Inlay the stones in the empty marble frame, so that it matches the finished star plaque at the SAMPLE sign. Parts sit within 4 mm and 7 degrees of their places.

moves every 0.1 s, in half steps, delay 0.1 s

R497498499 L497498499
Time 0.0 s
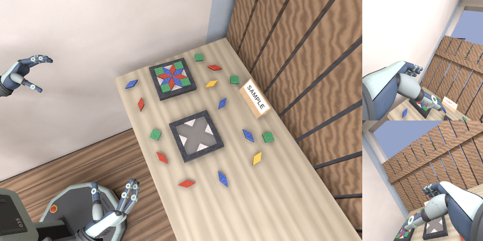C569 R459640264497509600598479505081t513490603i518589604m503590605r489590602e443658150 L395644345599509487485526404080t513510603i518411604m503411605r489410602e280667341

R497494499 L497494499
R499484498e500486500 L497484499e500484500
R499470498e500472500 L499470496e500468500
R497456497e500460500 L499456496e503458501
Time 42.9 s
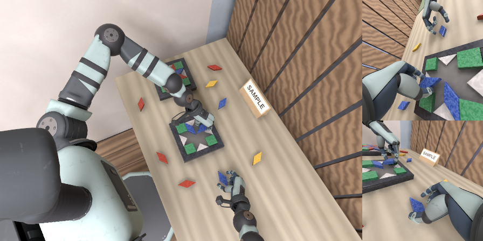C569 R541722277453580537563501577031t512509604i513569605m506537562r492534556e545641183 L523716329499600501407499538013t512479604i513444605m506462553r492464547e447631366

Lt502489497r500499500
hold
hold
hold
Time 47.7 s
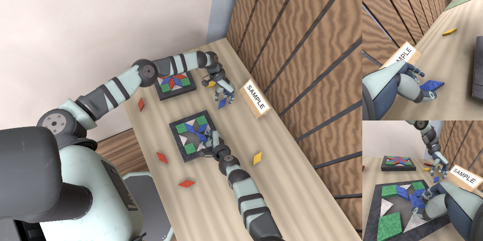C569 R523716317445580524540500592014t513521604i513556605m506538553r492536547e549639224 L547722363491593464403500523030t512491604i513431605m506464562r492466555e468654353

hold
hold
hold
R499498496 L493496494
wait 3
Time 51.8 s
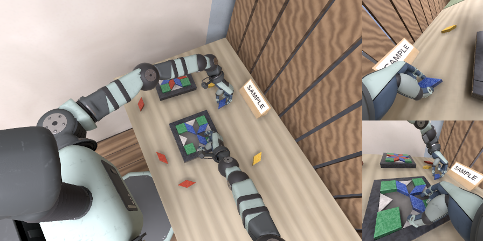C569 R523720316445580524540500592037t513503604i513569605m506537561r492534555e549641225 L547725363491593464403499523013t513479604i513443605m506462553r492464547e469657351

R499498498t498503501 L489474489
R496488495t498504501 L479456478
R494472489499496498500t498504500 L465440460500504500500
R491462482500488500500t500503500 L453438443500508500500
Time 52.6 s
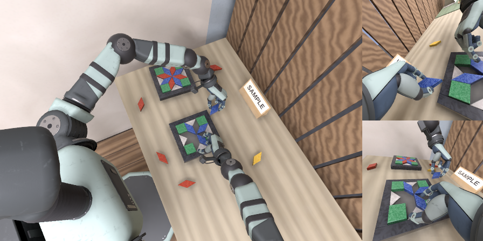C569 R520715310443581516528501596031t512509605i513569605m506536562r492534555e549636220 L534712347489593465404499528013t513479604i513443605m506462553r492464546e451637365

R477498445500464500500 L431498413498510501500
R475498445500464500500e501496485 L431502415500510500500
R475500445500464500500 L432512417500510500500
R477500445500464500500 L440518426500510500500
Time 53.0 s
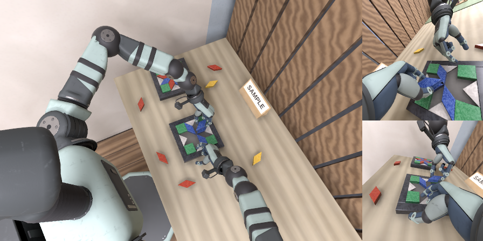C569 R516715298441581501502500600031t512509605i513569605m506536562r492534555e549634216 L519712329487593466406499535013t513479604i513443605m506462553r492464546e441636369

R477500445500462500500 L457518448
R475500445498462501500 L473514468498504501500t500489497
R475498445498464501500
R475502445500464500500 L494502496
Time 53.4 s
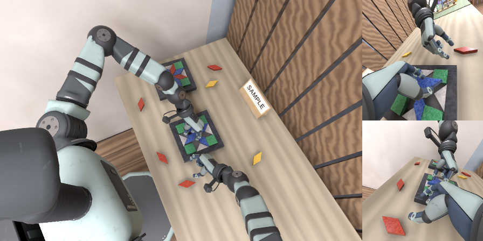C569 R511715286442580485475500597031t512509605i513569605m506536562r492534555e549631215 L510716318485593466408499539013t513479604i513443605m506462553r492464546e439637370

R476514449500468500500
R480526458500474500500
R488530473500482500500 L499498498
R492528486500490500500
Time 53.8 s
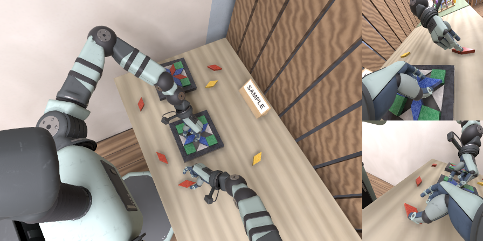C569 R506718275447580472454500589031t512509605i513569605m506536562r492534555e549630217 L509716317485593466408499540013t512479604i513443605m506462553r492464546e439637370

R495516493
hold
hold
hold
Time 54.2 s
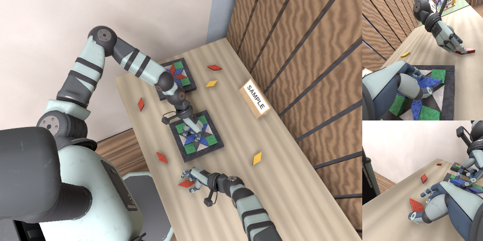C569 R506721273448580470450500587031t512509605i513569605m506536562r492534555e549632219 L509716317484593466408499540013t512479604i513443605m506462553r492464546e439637370

hold
hold
L500500500
hold
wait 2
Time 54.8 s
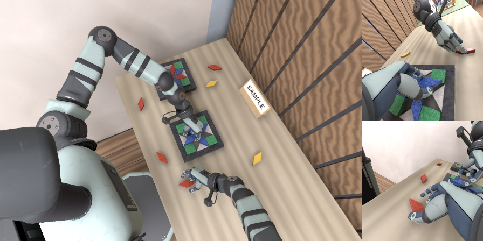C569 R506721273448580470450500587031t512509605i513569605m506536562r492534555e549631219 L509716317484593466408499540013t512479604i513443605m506462553r492464546e439637370

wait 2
R499508498t500503500i499496500 L498502501500498500500
R501516497t500506500i499493500 L498508501500496500500
R499518498t500509500i499490500 L497514499
R499514498t500511500i500489500 L497518499
R499508498t500511500i500495500 L497514499
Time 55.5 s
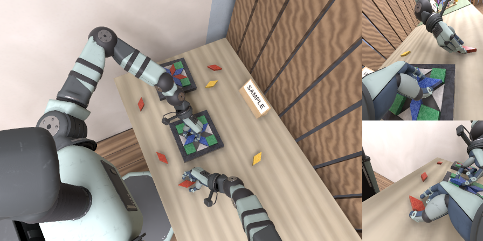C569 R506724273448580470450500587023t512514605i512562605m506536562r492534555e549633220 L509718317485593466408499538013t512479604i513443605m506462553r492464546e439638370

Rt500504500i500495500 L497508499
Rt500500499i500498500
Rt500504499i501493499r500500499
Rt501509498i502489497m500500497r500500497
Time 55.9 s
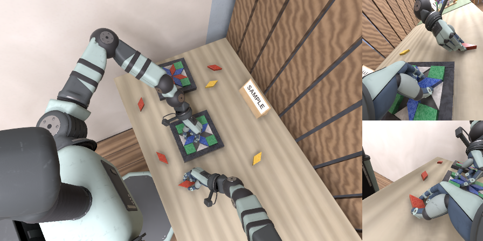C569 R506725273448580470450500587015t512520605i512558606m506536562r492534555e549634220 L509720317485593466408499538013t512479604i513443605m506462553r492464546e439639370

Rt501511498i502488497
Rt501513497i502488497
Rm500500497r500500498
Rr500500498
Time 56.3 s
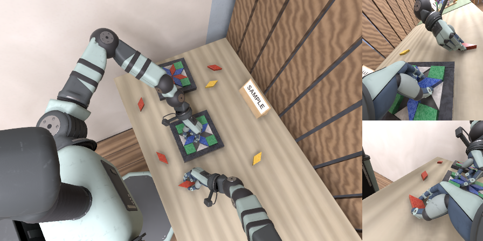C569 R506725273448580470450500587013t513520604i513556605m506536559r492534552e549634220 L509720317485593466408499538013t512479604i513443605m506462553r492464546e439639370

Rt501512497m500500497r500500498
hold
Rm500500497r500500498
L497500497t501492498i501508498
Lt500497500i500503500
Rm500501499r500501498 Lt500501500i500499500
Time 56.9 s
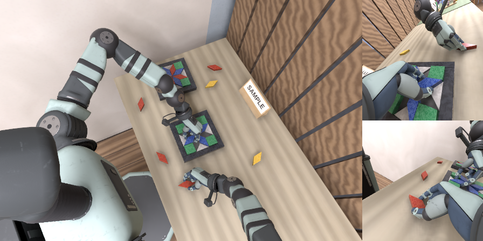C569 R506725273448580470450500587013t513521604i513556605m506536554r492534549e549634220 L509720317485593466408499538013t512479604i513443605m506462553r492464546e439639370

hold
Lt500501500
Lt500501500i500499500
Rm500501499r500501499 Lt500503500i500497500
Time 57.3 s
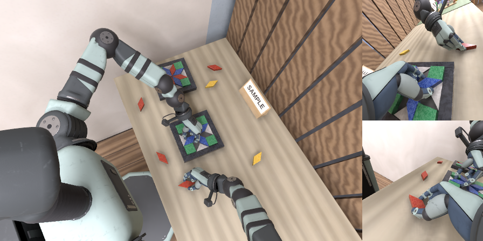C569 R506725273448580470450500587013t513521604i513556605m506537553r492535547e549634220 L509720317485593466408499538016t512480604i513442605m506462553r492464546e439639370

Lt500508500i500492500m500501503r500501503
Lt500513500i500490500m500500505r500501504
Lt500514500m500500505r500501504
Lt500511500m500500505r500501505
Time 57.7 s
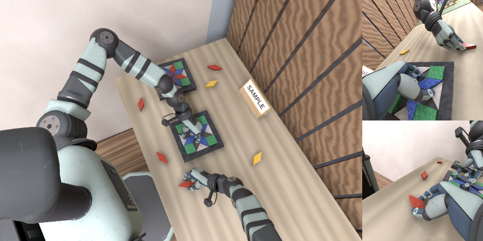C569 R506725273448580470450500587014t513521604i513556605m506538552r492536546e549634220 L509720317485593466408499538025t512486604i512435605m506463556r492465549e439639370

Lt500504500m499501504r500501505
L500500500t500498500m499501504
Lt500495500
R497496499 L499500498m500500501r500500501
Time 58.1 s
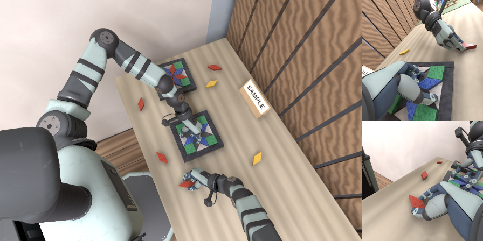C569 R506725273448580470450500587014t513521604i513556605m506538552r492536546e549634220 L509720317485593466408499538036t512495604i512431605m505463561r492466554e439639370

R497486503 Lt500495500
R499472513 L497494499
R499452532500502500500 L494476502500498500500t500495500e488496502
R499438554500504500500 L486456508498494501500t500498500
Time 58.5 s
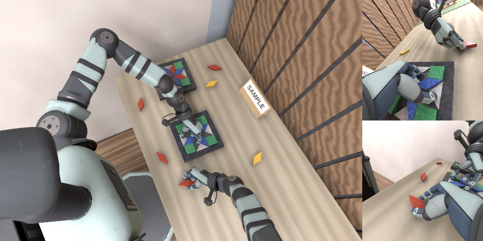C569 R506723274448580470450500587014t513521604i513556605m506538552r492536546e549632220 L509720317485593466408499538031t513491604i512431605m505463562r492466555e439639370

R499446575500508500500 L464454524496488500500t500501500
R499466588500510500500 L443464543493480498500
R497486595500510500500 L426482560491472499500
R499494599500508500500t502511497 L415494569489466500500
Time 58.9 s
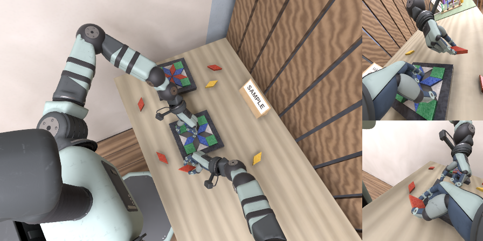C569 R506713289447580473455500589014t513521604i513556605m506538552r492536546e547629226 L503712322488592462405500530030t513490604i512431605m505463562r492466555e427637373

R501498598500508500500 L409500571487464501500
R501500594500510500500 L408500569489464500500
R501512587502510499500 L410500568489466500500
R500522575502508499500 L411500566490466502500
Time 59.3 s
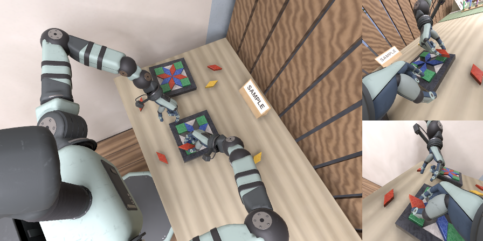C569 R507712310445580475460501592014t513521604i513556605m506538552r492536546e544634240 L485711337500588453400502504031t513491604i512431605m505463562r492466555e396642371

R501520553502506499500 L411500566490464502500e387548438
R500510534502504499500 L410500566489464500500
R499502513 L413502563489466500500
R500500500500502500500 L421500558490470502500
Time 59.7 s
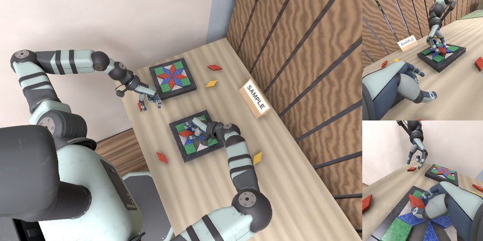C569 R507716323445580478464501593014t513521604i513556605m506538552r492536546e540640249 L467711351513584447402502479031t513491604i512431605m505463562r492466555e371653358

R501500497 L441506542492478501500
L467514525496486501500
L485532512
L494544502
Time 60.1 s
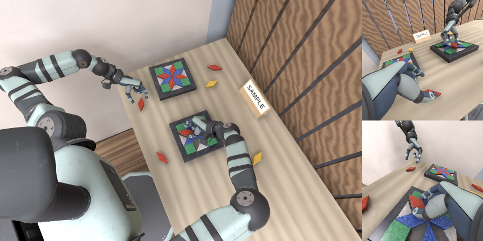C569 R507716324444580479465501594014t513521604i513556605m506538552r492536546e540641250 L455713361522581446407500462031t513491604i512431605m505463562r492466555e362658348

L499540498500500500500
L501526497
L500512496
hold
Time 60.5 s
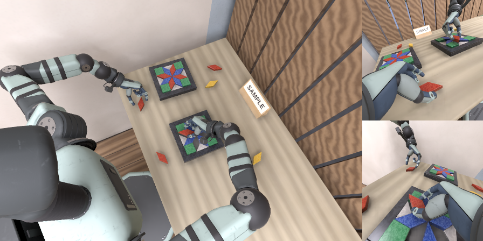C569 R507716324444580478465501594014t513521604i513556605m506538552r492536546e540641250 L454721361522581445408499462031t513491604i512431605m505463562r492466555e363657349

hold
L499498498
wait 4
R500498496 L500498496
hold
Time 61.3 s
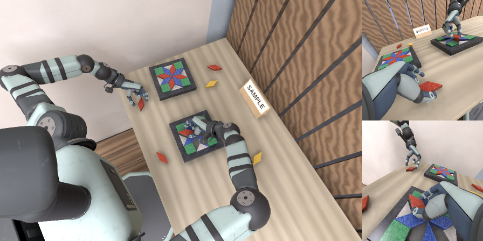C569 R507716324444580479465501594014t513521604i513556605m506538552r492536546e540641250 L454722361522581446408499462031t513491604i512431605m505463562r492466555e363657349

hold
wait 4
R500500496502500499500 L499506496t500496500i500504500
R502502495 L497514497t500493500i500507500
R501504497501498497500 L497516497499498498500t500490500i500510500
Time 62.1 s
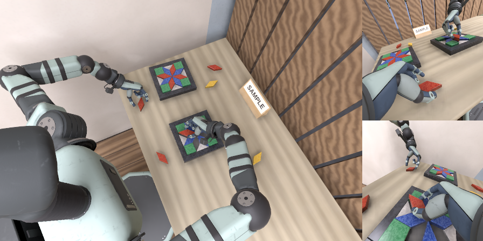C569 R507716324445581479465500594014t513521604i513556605m506538552r492536546e540641250 L454723361522581446408499462029t513489604i512432605m505463562r492466555e363657349

R499506498 L499514498t500489500i500511500
R499506496 L499508498500500500500t500499500i500502500
R500506496 Lt500495499i501506499m500500499r500500499
Rt500511498i501487496 Lt500491498i501510497m500500497r500500497
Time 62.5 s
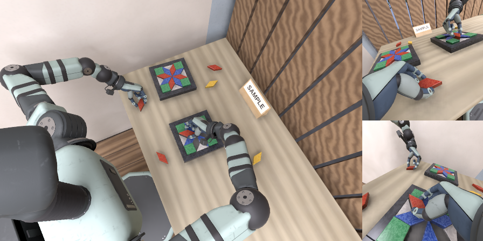C569 R507718324446581479464500593014t513521604i513556605m506538552r492536546e540641250 L454725361523581445408500461016t513481604i513441605m505463562r492466555e363658350

R499500498 Lt501489498i502512497
Li501510498m500500497
Lt501490498m500500497r500500498
Lr500500498
